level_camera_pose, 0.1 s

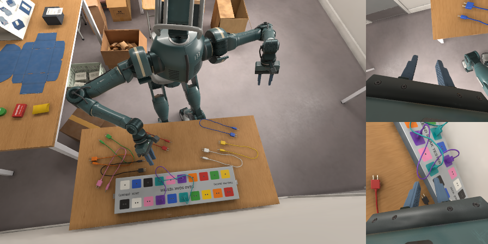R -118 908 190, 33 75 -57, -15 -55 -82, 32. L 481 789 597, 24 93 -28, -93 31 20, 42. Base. Camera 1045, 4 91 41, 100 -4 0
R471727298533575443485445418032 L620697399524593472407531520042 B500500500

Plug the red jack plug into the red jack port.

R472726300533577445501442419032
